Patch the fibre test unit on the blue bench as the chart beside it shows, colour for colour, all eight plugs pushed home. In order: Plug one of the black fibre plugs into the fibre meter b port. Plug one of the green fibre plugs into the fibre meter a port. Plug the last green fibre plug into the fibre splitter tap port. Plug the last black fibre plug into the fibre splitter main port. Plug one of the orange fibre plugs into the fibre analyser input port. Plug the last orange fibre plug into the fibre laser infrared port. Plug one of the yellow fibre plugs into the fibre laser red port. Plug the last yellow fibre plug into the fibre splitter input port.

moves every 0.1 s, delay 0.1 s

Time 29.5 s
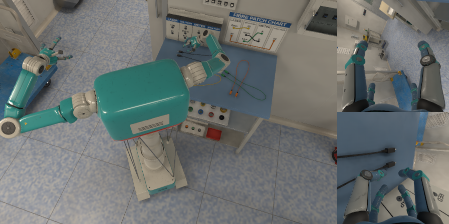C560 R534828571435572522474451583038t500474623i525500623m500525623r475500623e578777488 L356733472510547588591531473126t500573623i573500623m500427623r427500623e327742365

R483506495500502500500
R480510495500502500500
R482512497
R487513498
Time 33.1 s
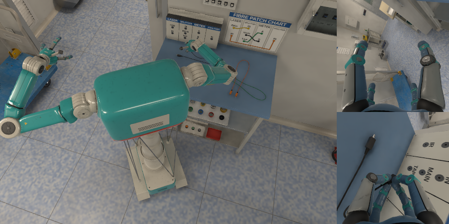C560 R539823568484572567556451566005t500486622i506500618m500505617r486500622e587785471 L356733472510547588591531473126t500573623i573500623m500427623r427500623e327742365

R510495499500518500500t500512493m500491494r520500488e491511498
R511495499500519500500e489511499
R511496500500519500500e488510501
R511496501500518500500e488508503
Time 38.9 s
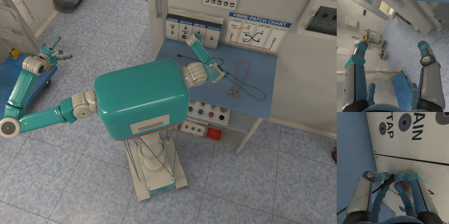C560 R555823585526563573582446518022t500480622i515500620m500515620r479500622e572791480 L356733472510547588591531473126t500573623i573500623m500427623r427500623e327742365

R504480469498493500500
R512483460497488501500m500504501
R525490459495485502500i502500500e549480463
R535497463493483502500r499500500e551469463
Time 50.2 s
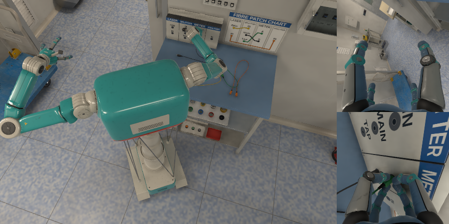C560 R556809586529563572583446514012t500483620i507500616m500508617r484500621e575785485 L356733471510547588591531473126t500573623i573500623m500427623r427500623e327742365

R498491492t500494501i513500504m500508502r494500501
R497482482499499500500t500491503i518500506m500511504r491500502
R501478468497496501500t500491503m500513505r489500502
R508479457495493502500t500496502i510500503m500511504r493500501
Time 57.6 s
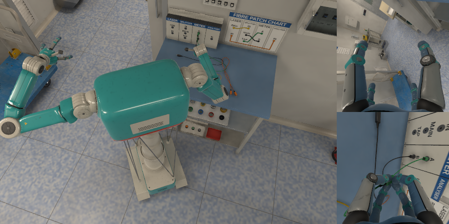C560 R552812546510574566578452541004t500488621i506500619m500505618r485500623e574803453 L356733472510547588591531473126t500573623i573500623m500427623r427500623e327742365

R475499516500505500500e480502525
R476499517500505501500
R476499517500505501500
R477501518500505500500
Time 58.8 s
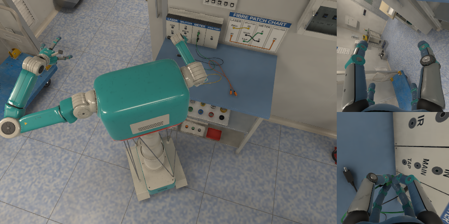C560 R528824578524575562585453524004t500488621i506500619m500505618r485500623e547799482 L356733472510547588591531473126t500573623i573500623m500427623r427500623e327742365

R503511512t500515490i482500486m500485488r528499481
R502504506t500512493i485500490m500488492r525499485
Rt500509495i490500494m500493496r520499489
Rr520499489
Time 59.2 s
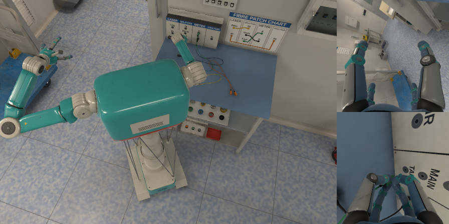C560 R529828583524575562585453524003t500488621i506500619m500505618r485500623e546798484 L356733472510547588591531473126t500573623i573500623m500427623r427500623e327742365

Rr520499489
Rt500509495m500493495r520499489
R500499501t500504498i496500498m500500499r513499494
R499498507501497499500r513499494
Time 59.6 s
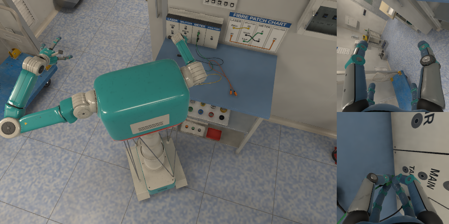C560 R529828583524575562585453524004t500488621i506500619m500505618r485500623e546798484 L356733472510547588591531473126t500573623i573500623m500427623r427500623e327742365

R499497513502495499500m500499500r512499494
R501497514502496500500
R502497512
R502498509
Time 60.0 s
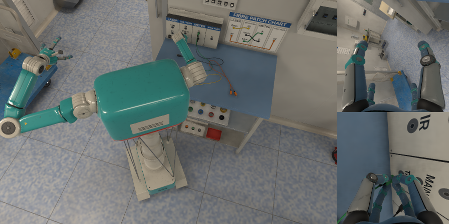C560 R529828588521573565583452528007t500487622i507500620m500507619r485500623e546796487 L356733472510547588591531473126t500573623i573500623m500427623r427500623e327742365

R502499507
R502499506
R502499505
Rt500506497m500497498r513499493
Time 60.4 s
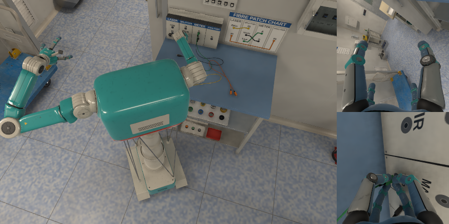C560 R530828591521573565583452528006t500487621i507500620m500507619r484500623e545794489 L356733472510547588591531473126t500573623i573500623m500427623r427500623e327742365

Rt500508496i493500496m500495497r516499492
Rt500509495i490500494m500492495r518499490
Rt500511494i488500492m500490494r521499489
R501499502t500513492i484500489m500487491r524499485
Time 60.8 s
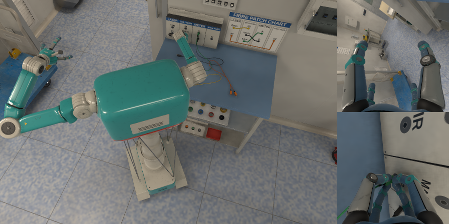C560 R530828591521573565583452528005t500487621i507500620m500506618r485500623e545794489 L356733471510547588591531473126t500573623i573500623m500427623r427500623e327742365

R502499505502500499500t500514491i483500488m500486490r526499484
R503500508504500499500r526499483
R503501510505500498500i483500488m500486490r527499483
R504502510506500498500t500515491i482500486m500485489r528499481
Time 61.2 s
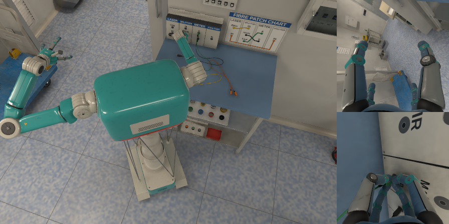C560 R530828592521571567583450526003t500489620i506500619m500505618r485500622e545794489 L356733471510546588591531473126t500573623i573500623m500427623r427500623e327742365

R503502510507500498500t500515490i480500485m500484487r530499480
R503502508506500499500m500483487r530500479
R502501506504500499500t500516490i480500484
R501500502i479500484m500482486r531500478
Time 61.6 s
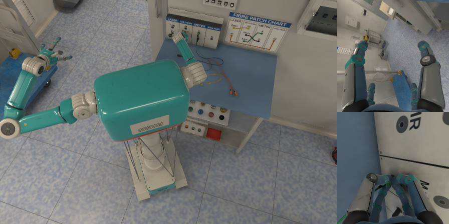C560 R531828593523565572581447522002t500489620i506500619m500505617r485500622e545796488 L356733471510546588591531473126t500573623i573500623m500427623r427500623e327742365

R500500499t500517489i478500483m500481485r532500477
R500499496
R500499496
Ri479500484m500482486r531500478
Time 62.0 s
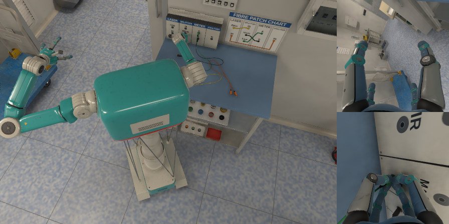C560 R531828593523564573581446522002t500489620i506500618m500505617r485500622e545797486 L356733472510547588591531473126t500573623i573500623m500427623r427500623e327742365

hold
Rt500516489i480500484m500483486
R500499498
R501500502t500516490i480500485m500483487r530500479
R502500506t500512493i485500490m500487491r524500486
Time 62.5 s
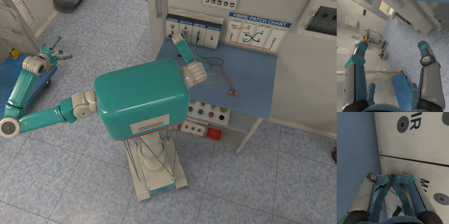C560 R531828593524564573581446522002t500489620i506500618m500505617r485500622e545797486 L356733472510547588591531473126t500573623i573500623m500427623r427500623e327742365

R502500506t500504498i494500497m500495497r509500496
Rt500499500i501500500m500501500r499500500
R501499504t500498500i502500500m500502500r498500500
R501499502t500497500i503500499m500503500r498500500
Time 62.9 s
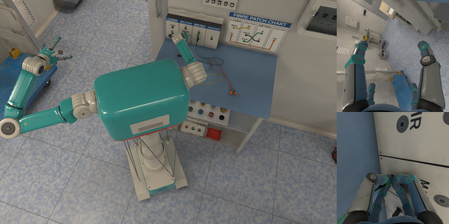C560 R531828593524565573581446522006t500487620i508500619m500507618r482500623e545796487 L356733471510547588591531473126t500573623i573500623m500427623r427500623e327742365

Rt500496500i504500500m500504500r497500499
Rt500496500m500503500
R500498500t500496501i504500501
R500498500t500499500i505500501r499500500
Rt500501500
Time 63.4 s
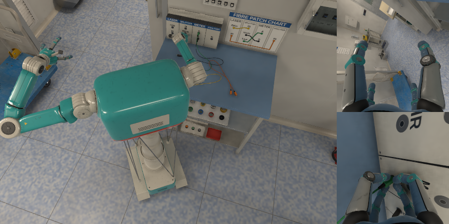C560 R531828593524564573581446522014t500483620i509500617m500510618r479500622e545796487 L356733472510547588591531473126t500573623i573500623m500427623r427500623e327742365

Ri505500502
R500497499t500496501i514500504m500508502r496500501
R498491493500499500500t500493502i519500506m500512504r495500501
R497485487500497500500t500492502i522500506m500513504
R497483483499491500500i519500504m500510503e520505489
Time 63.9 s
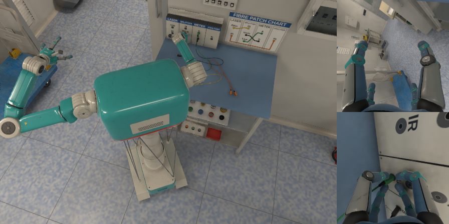C560 R530826592523564573581446523025t500479622i521500621m500517620r476500623e546797486 L356733472510547588591531473126t500573623i573500623m500427623r427500623e327742365

R497485481499486500500t500496501i504500501m500506502e527504488
R498487481499483500500i497500500m500504501r499500500
R499488483499482500500i494500499
R500487485498481500500
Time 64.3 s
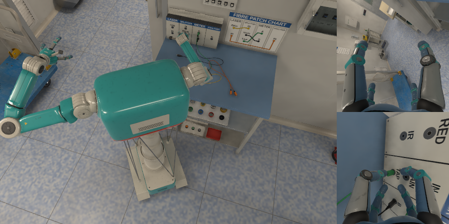C560 R528820583504565575573446542038t500474623i529500624m500525623r474500623e558798479 L356733472510547588591531473126t500573623i573500623m500427623r427500623e327742365

R502487487498481500500
R504487488499482500500
R504487489499482500500
R505487490498481499500
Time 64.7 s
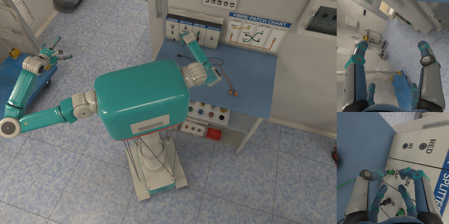C560 R529815578484567572558448562039t500474623i527500623m500526623r474500623e570794477 L356733472510547588591531473126t500573623i573500623m500427623r427500623e327742365

R505488490498481499500
R506489489499482500500
R506490489499482500500
R506493488499482499500
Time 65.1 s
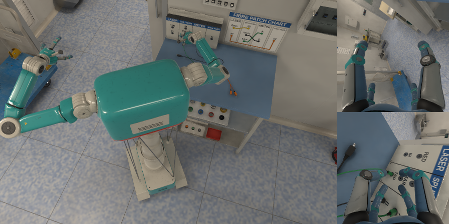C560 R531810573466569564539448576039t500474623i527500623m500526623r474500623e581787475 L356733472510547588591531473126t500573623i573500623m500427623r427500623e327742365

R507498487498482499500
R507503487499482499500
R507506488499481499500
R507509489499481499500
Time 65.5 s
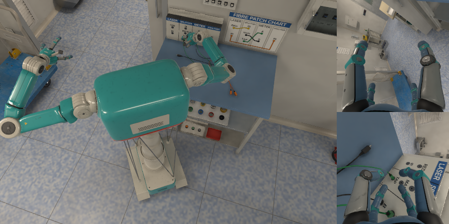C560 R533811568453570553519449584039t500474623i527500623m500526623r474500623e586783474 L356733472510547588591531473126t500573623i573500623m500427623r427500623e327742365

R506511491499482499500
R505514492499482498500
R503515492499482498500
R501516492500482499500
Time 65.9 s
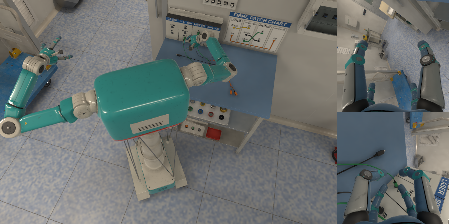C560 R535817564440572535492451587039t500474623i527500623m500526623r474500623e587781475 L356733472510547588591531473126t500573623i573500623m500427623r427500623e327742365

R500517493500484499500
R498518495500488499500
R496519497500492499500
R494516499500496500500
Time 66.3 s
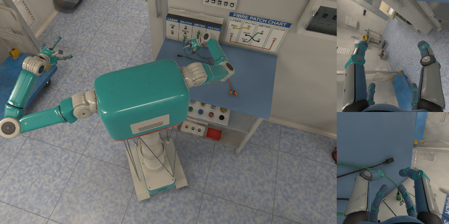C560 R534826561436573523475451584039t500474623i527500623m500526623r474500623e583783478 L356733472510547588591531473126t500573623i573500623m500427623r427500623e327742365

R495512500500498500500
R497506499
R499501500
hold
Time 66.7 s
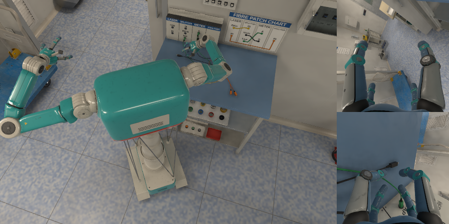C560 R533829561435573522473451583039t500474623i527500623m500526623r474500623e581785478 L356733472510547588591531473126t500573623i573500623m500427623r427500623e327742365

hold
R493501499500501500500
R485503498500502500500
R481505497
R482506498500502500500
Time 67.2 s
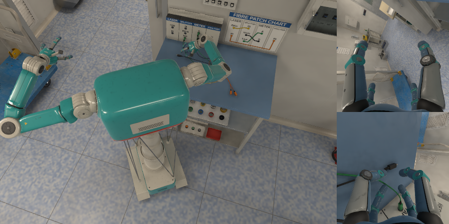C560 R529830561435573523474451584039t500474623i527500623m500526623r474500623e580786478 L356733472510547588591531473126t500573623i573500623m500427623r427500623e327742365

R484508499
R486510499
R490510500
R494508499t500503500i496500500m500497500r503500500
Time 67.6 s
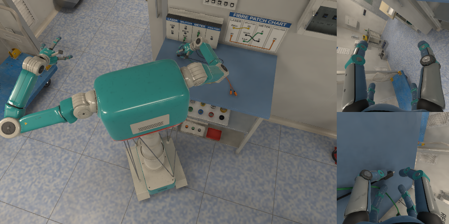C560 R522835561436573524476451584039t500474623i527500623m500526623r474500623e576789479 L356733472510547588591531473126t500573623i573500623m500427623r427500623e327742365

R498505499t500503499i495500498m500495498r506500498
R500504499t500511496i483500493m500483493r518500493
R501504499t500520490i470500483m500470483r530500483
R501504500t500523486i467500478m500467478r533500477
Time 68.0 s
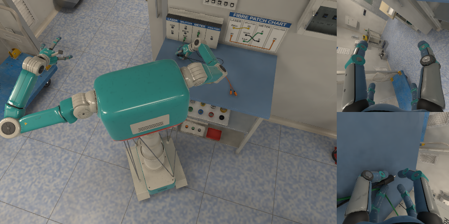C560 R521837561436573524476451584022t500482620i517500620m500517620r484500620e575790479 L356733472510547588591531473126t500573623i573500623m500427623r427500623e327742365

R500502500t500518490i479500487m500479487r523500485
R500501499t500514493i491500496m500491496r519500489
R500502499t500516492i488500494m500488494r522500486
Rt500519490i484500490m500484490r525500482
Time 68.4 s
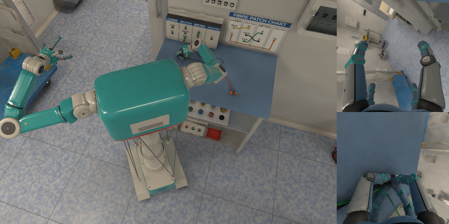C560 R521838561436573524476451584007t500485619i506500615m500505615r488500619e575790479 L356733471510547588591531473126t500573623i573500623m500427623r427500623e327742365

R500503499t500520488i482500487m500482487r527500479
Ri481500486r528500479
Rt500521487m500481486r528500478
hold
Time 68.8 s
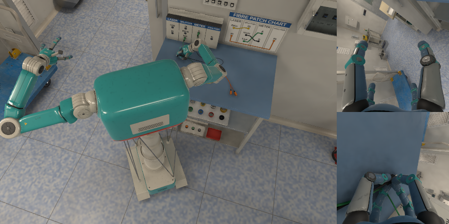C560 R521838561436573524476451584006t500485620i506500616m500505615r488500620e575790479 L356733471510547588591531473126t500573623i573500623m500427623r427500623e327742365

R500502499
R500494499499502500500
R500486500499504500500
R501482501500509500500t500519488i483500487m500483488r527500480
R501483501500514500500t500515492i489500493m500489494r521500487
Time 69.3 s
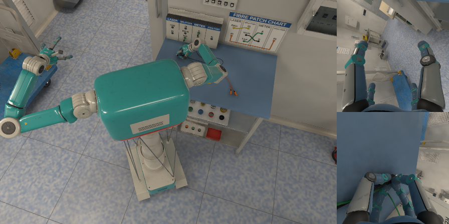C560 R521834561437573526480452585006t500485620i506500616m500504616r488500620e577789478 L356733472510547588591531473126t500573623i573500623m500427623r427500623e327742365

R501485501500517500500
R501486502500518501500i488500493m500489493
R501487503500518501500i487500492
R501489504500518500500
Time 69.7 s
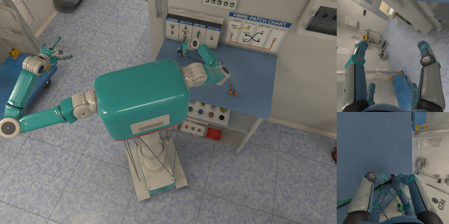C560 R522829562446573541502452588006t500485621i506500617m500505616r488500621e580790474 L356733472510547588591531473126t500573623i573500623m500427623r427500623e327742365

R501490505500518500500
R501491505500518500500
R502492505500518500500
R502493506500519500500
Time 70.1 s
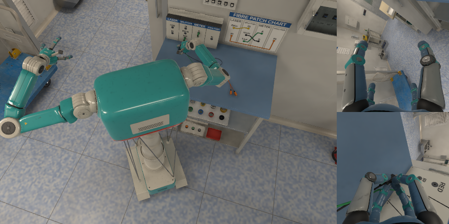C560 R522825565459573554525452584006t500485621i506500617m500505617r488500621e578792472 L356733472510547588591531473126t500573623i573500623m500427623r427500623e327742365

R502493507500519501500
R502492507501518501500
R502492506501518500500e486507503
R501492506500519500500
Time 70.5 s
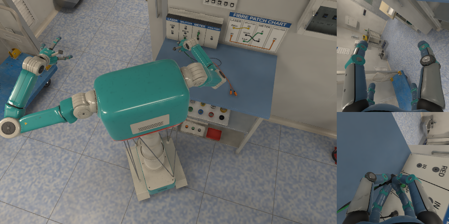C560 R524822568475573564547451574006t500485621i506500617m500505617r488500621e572796472 L356733472510547588591531473126t500573623i573500623m500427623r427500623e327742365

R502492507500519500500
R502492507500518500500
R502493507500518500500
R502493508500518500500
